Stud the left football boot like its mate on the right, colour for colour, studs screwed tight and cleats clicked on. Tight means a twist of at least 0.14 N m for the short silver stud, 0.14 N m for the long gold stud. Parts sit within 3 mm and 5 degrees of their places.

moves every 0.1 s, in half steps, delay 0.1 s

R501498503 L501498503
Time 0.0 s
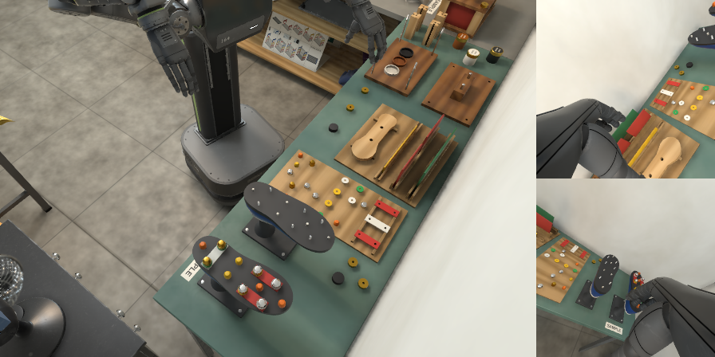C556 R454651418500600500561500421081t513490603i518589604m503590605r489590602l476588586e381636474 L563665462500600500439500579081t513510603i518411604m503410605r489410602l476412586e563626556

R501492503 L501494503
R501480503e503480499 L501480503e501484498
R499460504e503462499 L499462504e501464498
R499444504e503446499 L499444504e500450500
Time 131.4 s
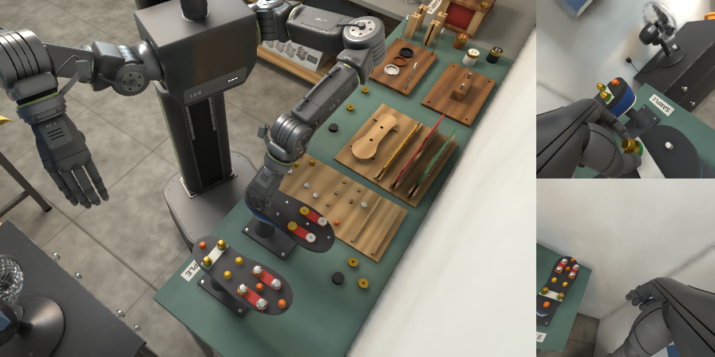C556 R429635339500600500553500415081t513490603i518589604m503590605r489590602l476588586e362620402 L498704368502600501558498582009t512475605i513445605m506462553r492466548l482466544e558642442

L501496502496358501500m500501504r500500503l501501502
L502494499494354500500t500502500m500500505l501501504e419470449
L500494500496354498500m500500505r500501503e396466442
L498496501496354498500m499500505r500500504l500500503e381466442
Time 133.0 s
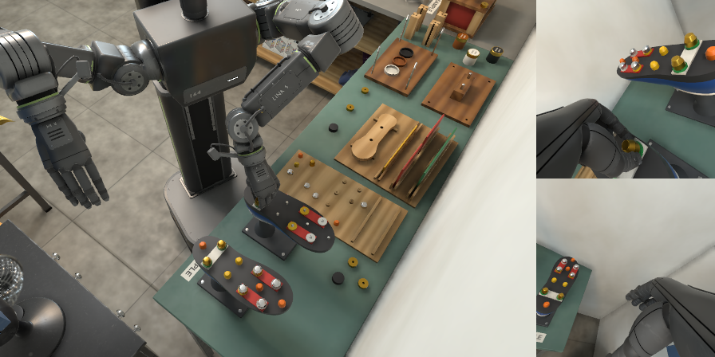C556 R429635339500600500553500415081t513490603i518589604m503590605r489590602l476588586e362620402 L498704368500600501458499591005t513474605i514449605m505463558r492466552l483467547e541629435

L501498504498640501500t502485495i502515494m500500497r500500498l500500498
L500498503497632503500
L500496500497626503500t502487496i502516494m500500498r500500498l500499498e560610509
L500498500498630504500
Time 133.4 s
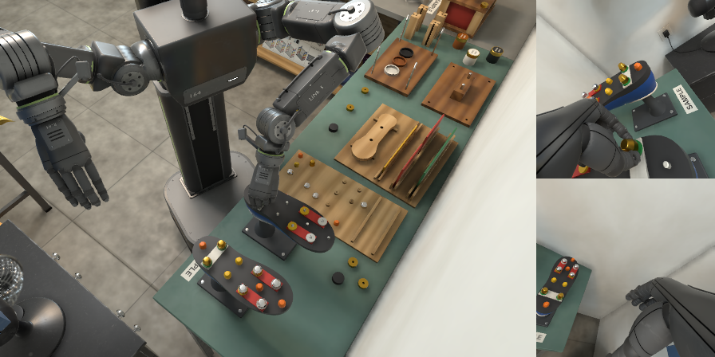C556 R429635339500600500553500415081t513490603i518589604m503590605r489590602l476588586e362620402 L498704369502600502536498593004t513472604i514448605m505463555r492466550l482467545e554635442

L501498502500630506500
L500498503498598507500t501486495m500499499r500499499l500499499
L500498503497548505500t500489497i501512496
L501498504498476501500t500496499i501504499
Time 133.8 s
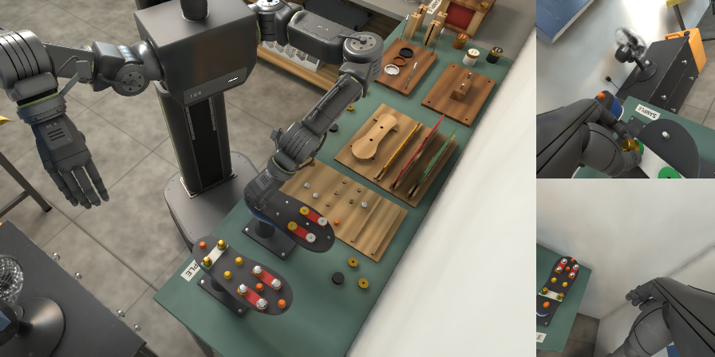C556 R429635339500600500553500415081t513490603i518589604m503590605r489590602l476588586e362620402 L498704368501600501587499549005t514473605i514449605m505463553r492466548l482466543e559655439

L501498504499418498500t499500500i500499500m500501501r500501501l500501501e505422524
L501498504499384498500t500501500i500498500
L501498504498376501500t501502500i500498500e471384512
L500498506498370501500t501502500i500498500e461420494
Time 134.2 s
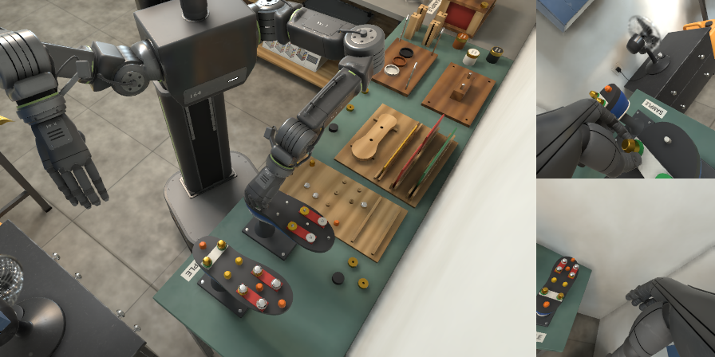C556 R429635339500600500553500415081t513490603i518589604m503590605r489590602l476588586e362620402 L498704368502600501569498573007t513475605i513446606m505463554r492466548l482466544e559647442

L500496503497364503500t500504500i500497500m500500501r500500501
L500496500496358501500i499497500m500500505r500500503l500500502
L502494499494354500500m500500505l500500503e414468447
L500494500496354498500m500500505r500499504e392464443
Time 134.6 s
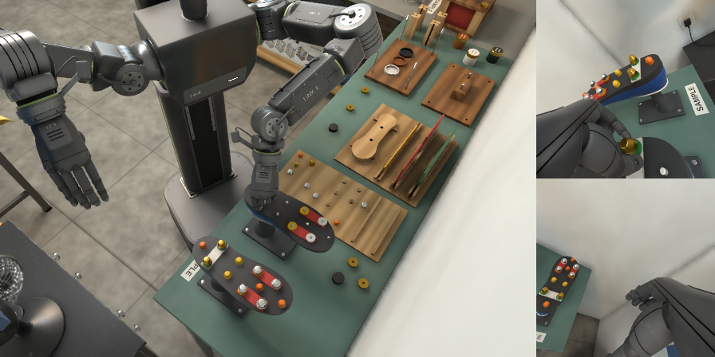C556 R429635339500600500553500415081t513490603i518589604m503590605r489590602l476588586e362620402 L498705369500600502500498600013t513479605i513443606m505464555r492467550l482466545e552635439

L500494500496354498500t499497500i500502500m500500505r500500504l501501504e381472442
L500496503497354497500t499493500i500506500e366472446
L500498506500354497500i500506500e344464458
L500496506500386497500t500499500i500507500e363466473
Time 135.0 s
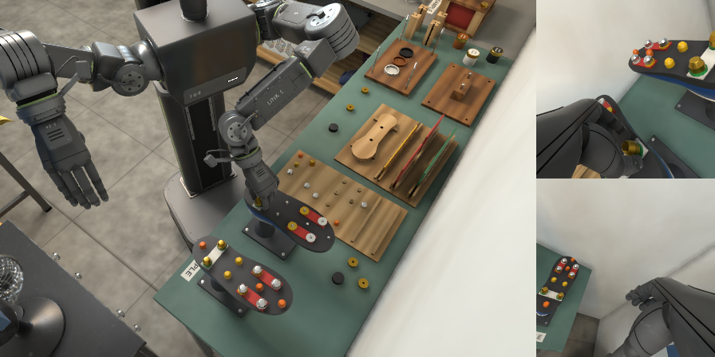C556 R429635339500600500553500415081t513490603i518589604m503590605r489590602l476588586e362620402 L498704368499600500426499568011t512477605i513443606m505464562r492467555l482467549e534630430

L498496504499432498500t501496499i500503499
L498496504499470498500t502491498i501506498m500499499
L501498504t502486496i502512496m500500497r500500498l500500498
Lt502484495i503515495
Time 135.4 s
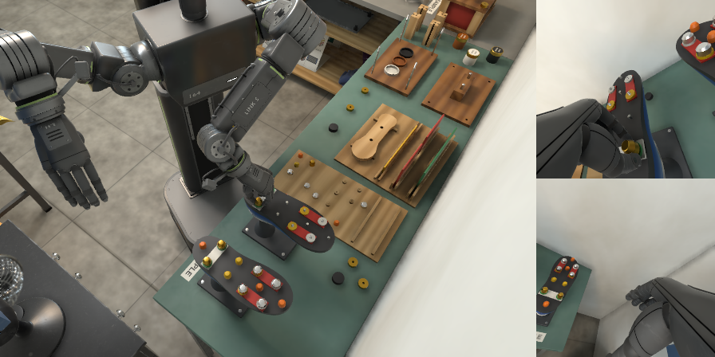C556 R429635339500600500553500415081t513490603i518589604m503590605r489590602l476588586e362620402 L498704368500600500403500525006t512475605i513448605m505464562r492467555l482467550e517626427

L500498503m500500497r500500497l501500498
L500498503501514502500t501483495m500500497l501500498
L500500503501556502500r500500498e560512509
L500500503501598502500m500500497r500500498l500500498e606522519
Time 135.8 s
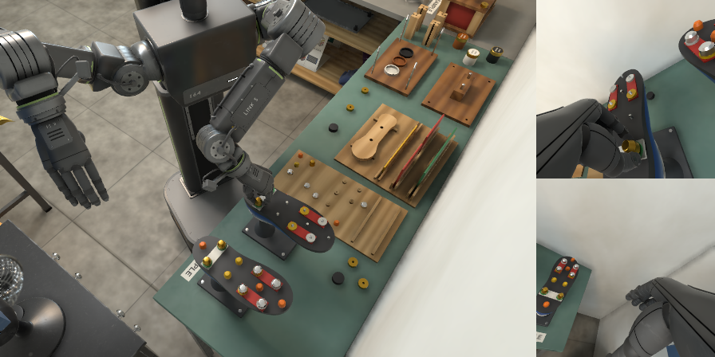C556 R429635339500600500553500415081t513490603i518589604m503590605r489590602l476588586e362620402 L498704368500600500403500525005t512474605i514449605m505463558r492467552l483467547e517626427

L501498502500626500500
L501498502498638501500t503484495i501515494m500500497r499500498l500500498
L500498503498644501500
L498498504498646501500
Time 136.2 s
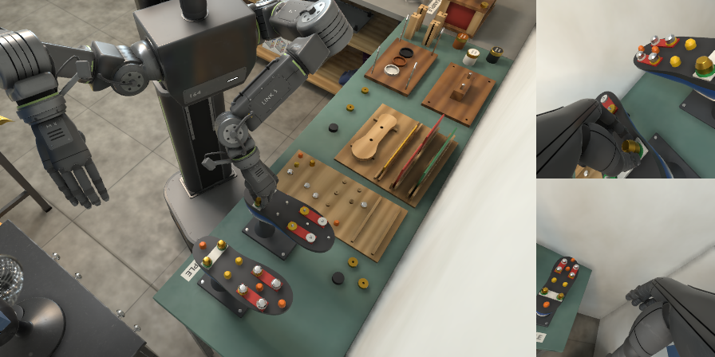C556 R429635339500600500553500415081t513490603i518589604m503590605r489590602l476588586e362620402 L498704368500600501436499577005t512474605i514449605m505463555r492467550l483467545e535628432

L500498506498644501500m500499498r500499499l500499499e594530554
L500500506498640501500
L501498504497632503500
L498498501497626503500t501486495r500499499l500499499e561594513
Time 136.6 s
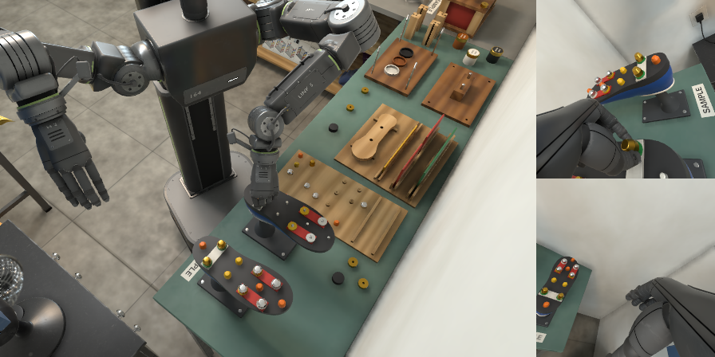C556 R429635339500600500553500415081t513490603i518589604m503590605r489590602l476588586e362620402 L498704368501600502513498599005t513472605i513448605m505463553r492466549l482466544e551632440

L500498500497628503500
L501498502498634504500
L501498502498610504500
Lt500487495i502514495r500499500
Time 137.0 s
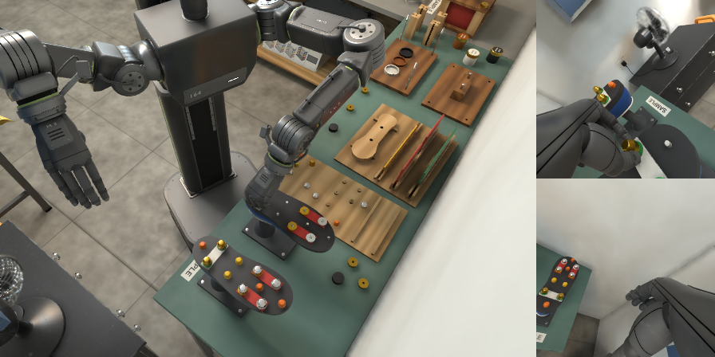C556 R429635339500600500553500415081t513490603i518589604m503590605r489590602l476588586e362620402 L498704368502600501576498565005t513473605i513448605m505462552r492465548l482465543e559649441

L500498503497498503500t500494498i501506498
L501498504498432501500t500499500i500499500r500501500
L501498504500390500500t500501500i500498500r500501500
L501498504498376501500t500501500i500498500e473380515
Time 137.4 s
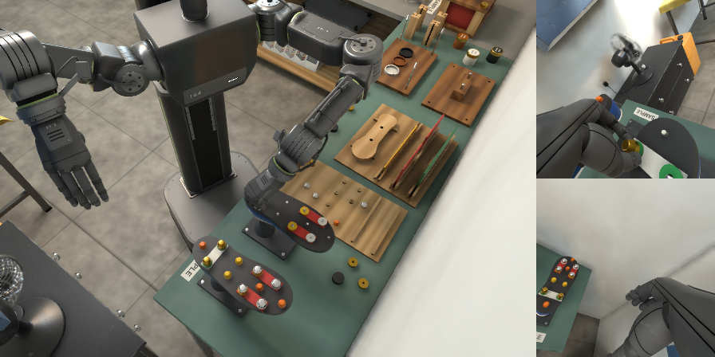C556 R429635339500600500553500415081t513490603i518589604m503590605r489590602l476588586e362620402 L498704368501600500583499555007t513474605i513447605m505462552r492465548l482465543e559653440

L500498506498372501500t501502500i500498500e463406500
L498498504498366501500t501504500i500497500
L500496500496360501500t500504500i500496500m500501504r500500503l500500502
L502494499494356500500m500500505l500501503
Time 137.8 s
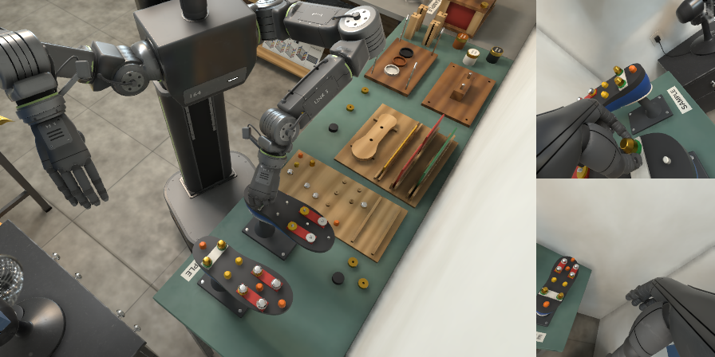C556 R429635339500600500553500415081t513490603i518589604m503590605r489590602l476588586e362620402 L498705369501600502526497596011t513477605i513444605m505462552r492466548l482465543e555637441

L502494499494354500500i500499500m500500506r500499504l500501505e401468443
L501496502496354498500i500501500m500500505r500500504e381464442
L500496503497354497500t500494500i500505500m500500505r500501505l501501504e372472444
L500498506500354497500i501511500e349464454
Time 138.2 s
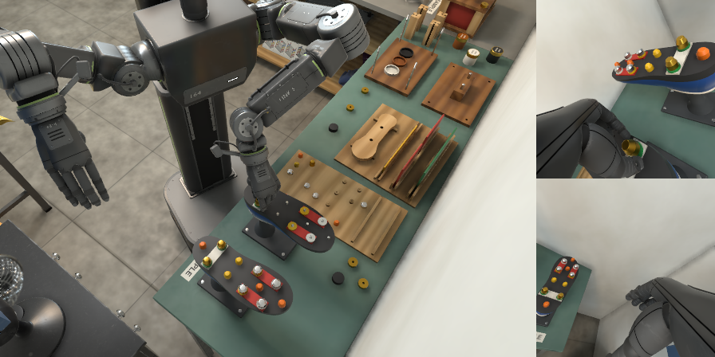C556 R429635339500600500553500415081t513490603i518589604m503590605r489590602l476588586e362620402 L498705368499600501447499585015t513479605i513441605m505463559r492465552l482467548e541632433

L498496507500374497500i500506500m500500502e353466468
L498496504500418497500t500500499i500506500
L498496504499480498500t501493498i500505498r500500499
L500498503500550500500t502488497i502511496m500500497r500500498l500500498e552512508
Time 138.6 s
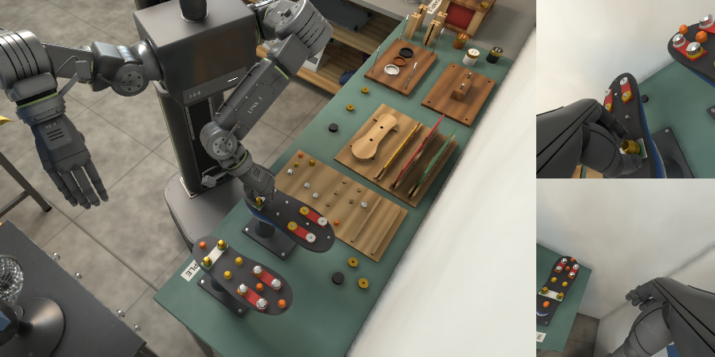C556 R429635339500600500553500415081t513490603i518589604m503590605r489590602l476588586e362620402 L498704368500600500404500530008t512476605i513448606m505463562r492467556l482467550e519626427

L501498504501602502500t502484495i503515493r500500497e603518522
L500498503501630502500i503514494l501500498
L500498503498640501500t500484495i502514495m500500497r500500498l501500498
L498498504498644501500r500500498
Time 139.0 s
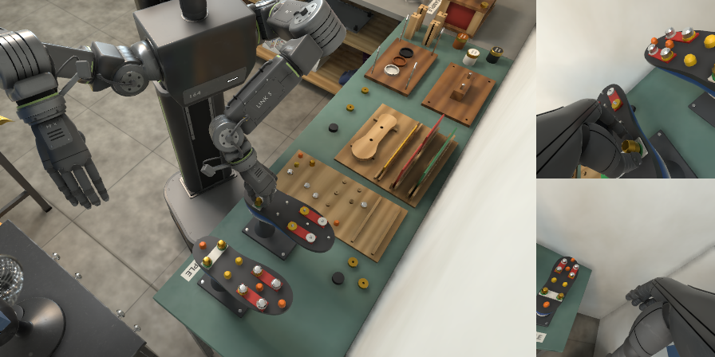C556 R429635339500600500553500415081t513490603i518589604m503590605r489590602l476588586e362620402 L498705368500600501425499566006t513475604i514450605m505463560r492467553l483467548e531627430

L498498504498644501500m500500497r500500498l500500498
L500498506498642501500e591532550
L501498504498638501500t501486495i503515494m500500497r500500498l500500498
L500498503497632503500
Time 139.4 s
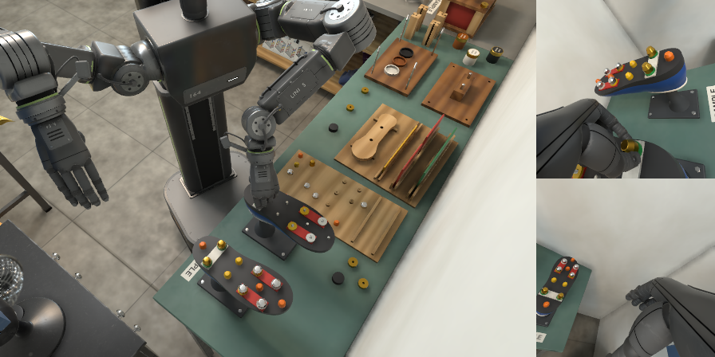C556 R429635339500600500553500415081t513490603i518589604m503590605r489590602l476588586e362620402 L498705368500600502496498600005t513473604i513448606m506463556r492467551l483467546e548631439

L500496500497628503500e562606510
L500498500497630503500t501488496m500499498r499499498l500499499
L501498502498632504500
L501496504497602505500
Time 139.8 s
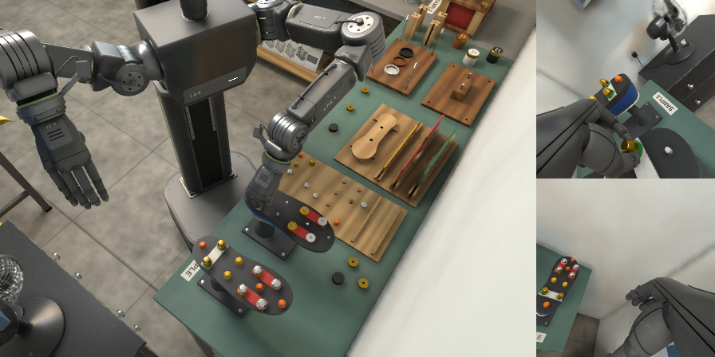C556 R429635339500600500553500415081t513490603i518589604m503590605r489590602l476588586e362620402 L498705368502600501565498576005t512473604i514448605m506463554r492467549l482467544e558645442

L500496503497554505500t501489497i501513496
L500498503498482501500t500496499i500505499
L501498502500422500500t499500500i500499500e504432520
L503498503500386500500t500501500i501498500
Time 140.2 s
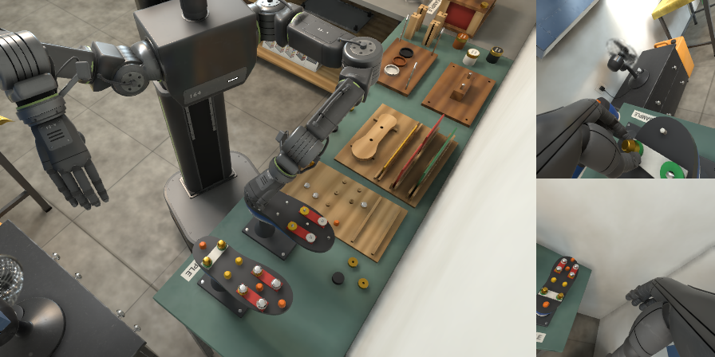C556 R429635339500600500553500415081t513490603i518589604m503590605r489590602l476588586e362620402 L498705368500600500589500546006t513474604i513449605m506462553r492466548l482466544e559656439

L501498504498376501500t500501500i500498500
L500498506498372501500t501502500i500498500e463418497
L498496504497364503500t501503500i500498500
L501496502496358501500
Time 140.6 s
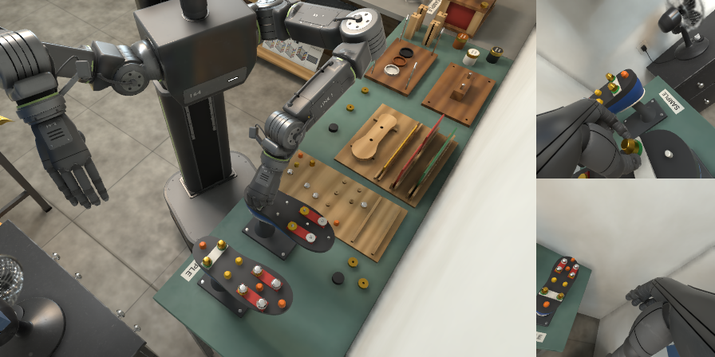C556 R429635339500600500553500415081t513490603i518589604m503590605r489590602l476588586e362620402 L498705369501600502541498591010t512476604i514445606m506462553r492466548l482466544e556639442

L502494499494354500500e419470449
L500494500496354498500i500499500m500501503r500500502l500500501e395464443
L500496500496354498500t500499500i499501500m500501507r500501504l500501503e381468442
L500498503497354497500t500495500i499505500m500501509r500500507l500501506e368472445
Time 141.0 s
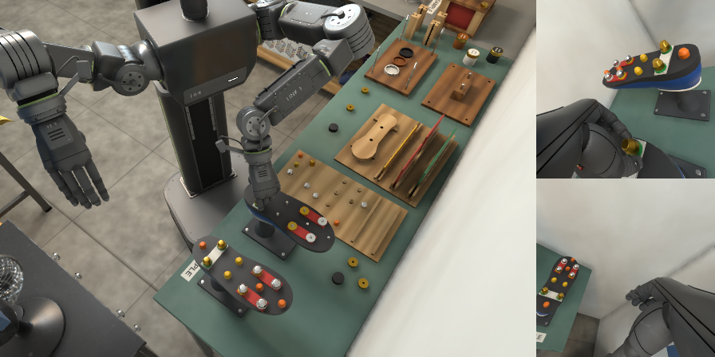C556 R429635339500600500553500415081t513490603i518589604m503590605r489590602l476588586e362620402 L498705368499600501462499592013t513478604i514443606m506462553r492466549l482466544e544633435

L500498506500354497500e346464456
L500496506500382497500t500501500i500506500e362466472
L498494504499426498500t501497499i500503499
Lt501491498i501508497m500500498r500500499l501500499
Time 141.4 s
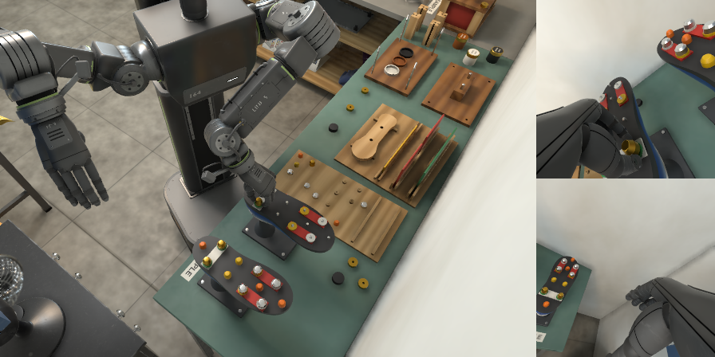C556 R429635339500600500553500415081t513490603i518589604m503590605r489590602l476588586e362620402 L498705368500600500407500537009t512477605i513448606m506463562r492466555l482467550e522627428

Lt501486496i502513495m500500497r500500497l501500498
Lt502486496i503514495
Lt502485496m500500497r500500498l501500498
Li502514495r500500498l501500498
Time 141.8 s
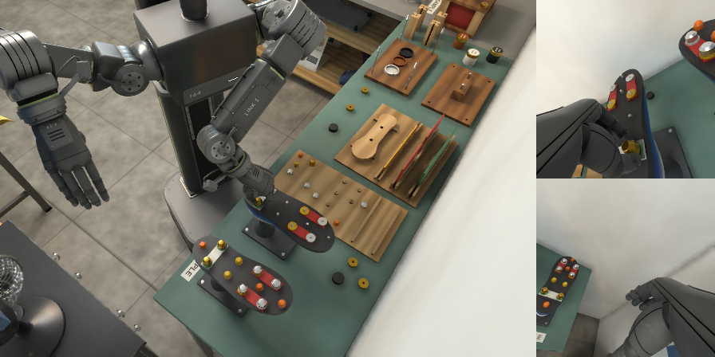C556 R429635339500600500553500415081t513490603i518589604m503590605r489590602l476588586e362620402 L498704368500600500403500523006t512475604i514450605m506463560r492466553l482467548e517626427

Lm500500497r500500498
L500500503502530499500r500500498l500500498e527504503
L501500504503574500500e581520512
L501500504501612502500m500500498r500500498l500500498e630542522
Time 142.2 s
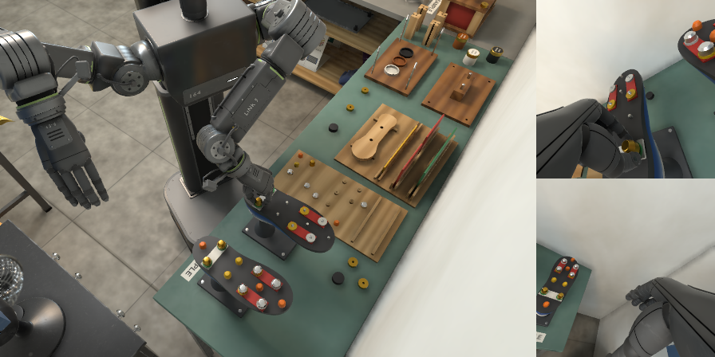C556 R429635339500600500553500415081t513490603i518589604m503590605r489590602l476588586e362620402 L498704368500600500404500527005t513474604i513449605m506463557r492466551l483467546e518626427

L501498504498634501500
L500498503497642503500
L500498503498644501500t499486495m500500498r500499499l500499499
L498498504498646501500
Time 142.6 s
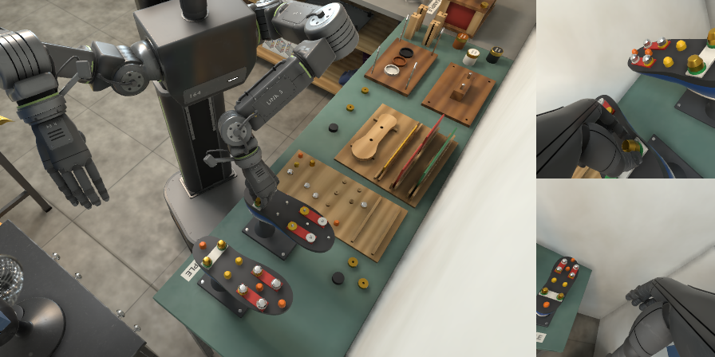C556 R429635339500600500553500415081t513490603i518589604m503590605r489590602l476588586e362620402 L498704368500600501443499582005t514474604i513449605m506463555r492467549l482467544e539631432

L500500506498646501500e588536553
L501500504498642501500
L503498503497636503500t501488496m500499499r500499499l500499499
L500498500495632504500e549606508
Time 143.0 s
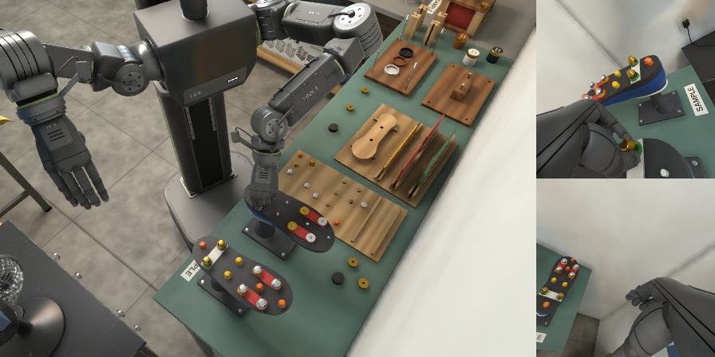C556 R429635339500600500553500415081t513490603i518589604m503590605r489590602l476588586e362620402 L498705369501600502522498598005t513473604i513448606m506463553r492466548l482466544e554636441

L501498502497634505500
L501498502498624504500
L500498503500586506500t500488496i503516494r499499499
L500498503498528504500t499493498i501510497r500499500
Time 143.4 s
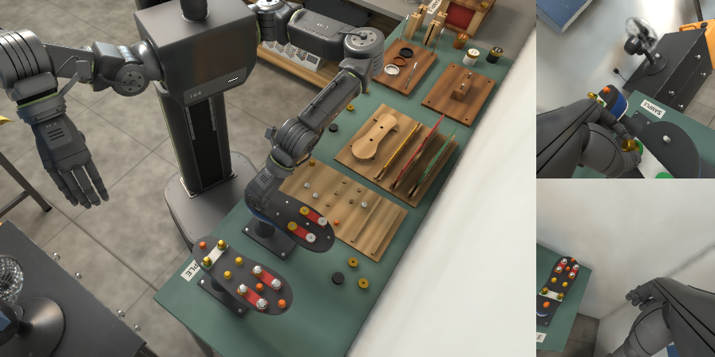C556 R429635339500600500553500415081t513490603i518589604m503590605r489590602l476588586e362620402 L498705368502600501582498557005t514473604i513448606m506462552r492465547l482465543e559653440

L501498504498456501500t500498500i500501500r500500501
L501498504500404500500t499500500i500499500r500501500
L501498504500376500500t500501500i500498500
L500498503498370501500t501502500i500498500e467390505
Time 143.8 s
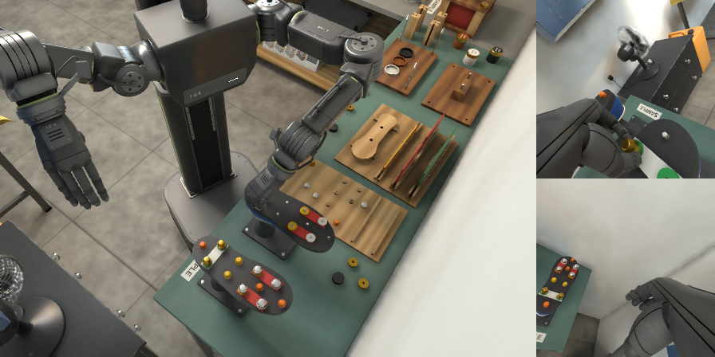C556 R429635339500600500553500415081t513490603i518589604m503590605r489590602l476588586e362620402 L498705368502600500578499563007t513474604i513447606m506462552r492465548l482465543e560652441

L500498503497364503500t501503500i500498500
L500496503497360503500t500503500i499497500
L501496502496356501500t500501500e424456455
L500496500496354498500t500501500i500498500m500500502r500500501l500500501
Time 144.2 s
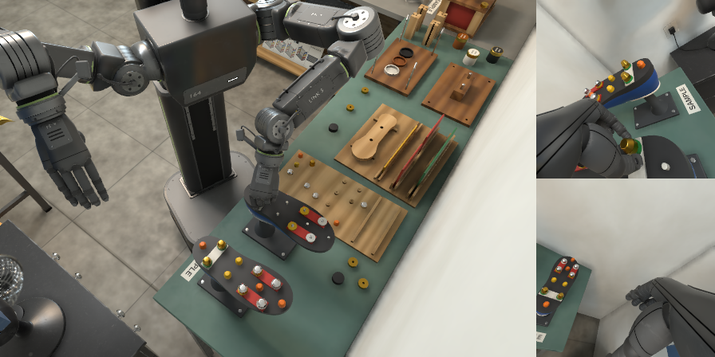C556 R429635339500600500553500415081t513490603i518589604m503590605r489590602l476588586e362620402 L498705369500600502513498599012t514477604i513443606m506462552r492465547l482465543e554637440

L500496500496354498500m500501505r500500503l500501503e381458442
L498496501497354497500t499497500i501507499m499501510r500501508l501502507
L500496503499354496500t499495500e355462451
L500498506500364497500i500507500e347462463
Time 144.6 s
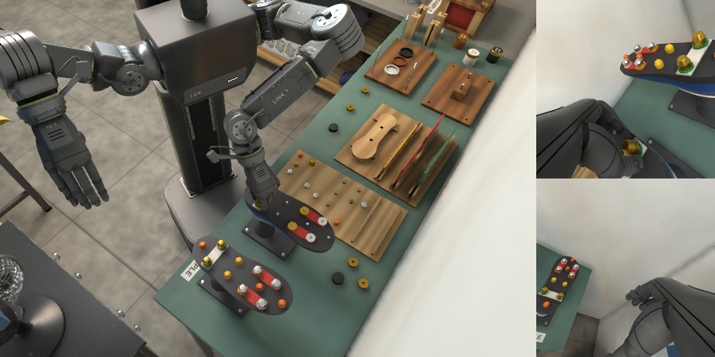C556 R429635339500600500553500415081t513490603i518589604m503590605r489590602l476588586e362620402 L498705368499600501435499576012t513478604i513443606m506463558r492466551l482467546e537631432

L500496506499404498500t500501500i500505500e379468480
L498496504499458498500t501496499i500503499
L498498504502530499500t502490498i502508497m500500498r500500499l500500499e528506505
L500500506502588499500t502485496i502513495m500500497r500500497l500500498e602532514
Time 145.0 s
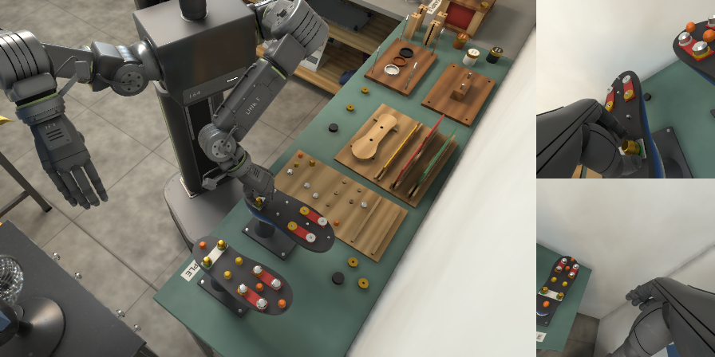C556 R429635339500600500553500415081t513490603i518589604m503590605r489590602l476588586e362620402 L498705368500600500404500527008t512476605i513448606m505463563r492466555l482467550e518626427

L500498503501624502500i502514494e640546527
L500498503498638501500t500488496i502512495m500500497r500500498l501500498
L500496503498644501500t500487496i502513495r500500498l501500498
L498496504498646501500t500486495m500500497r500500498e609526559
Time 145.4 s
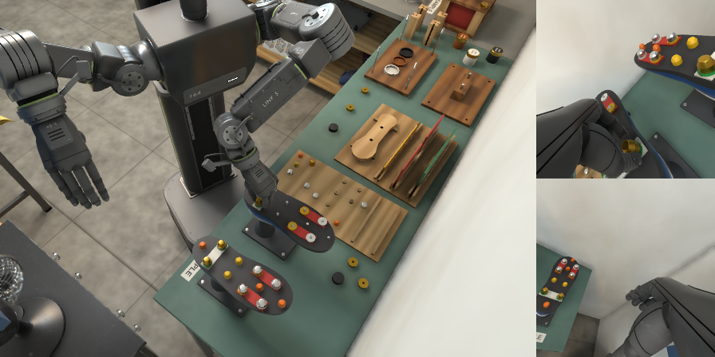C556 R429635339500600500553500415081t513490603i518589604m503590605r489590602l476588586e362620402 L498705368500600501434499576006t513475604i513449605m505463559r492466553l482467548e536631431

L498498504498646501500r500500498l500500498
L500498506498644501500m500500497r500500498l500500498
L501498504497638503500
L501496502497634503500t500489497m500500498r500499498l500499499
